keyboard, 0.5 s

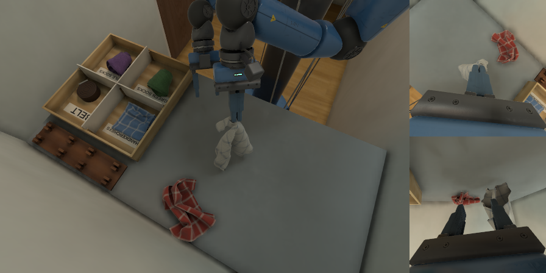R -17 567 385, 6 67 -74, 100 0 8, 54. L 57 444 235, 5 84 -54, -100 0 -8, 2. Base. Camera 731, -4 93 37, 100 4 0

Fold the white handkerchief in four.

R> a3 f16 w7 i9 j1 x10 L> d26 f35 s3 i11 j1 x1
